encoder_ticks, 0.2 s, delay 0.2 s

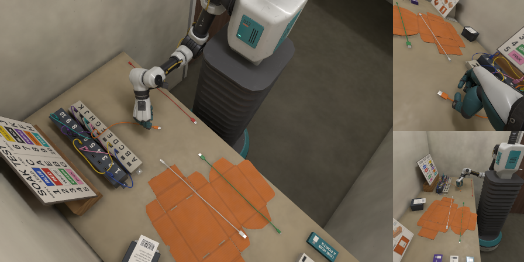R joints 0 10 108 38 -77 -25, 419 -177 878, -6 19 -98, 84 54 5, 4, tips 17 34 106, 18 60 108, 6 44 75, -10 40 66, -21 39 59. Torso joints 458. Base. Camera 798 221 2041, -38 -17 -91, -61 79 11
2054,2161,3273,2482,1172,1762,4,17,34,106,18,60,108,6,44,75,-10,40,66,-21,39,59,458,0,0,2048

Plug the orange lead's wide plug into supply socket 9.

2051,2143,3215,2461,1194,1774,3,17,34,106,18,60,108,7,44,74,-10,40,66,-21,39,59,458,0,0,2048
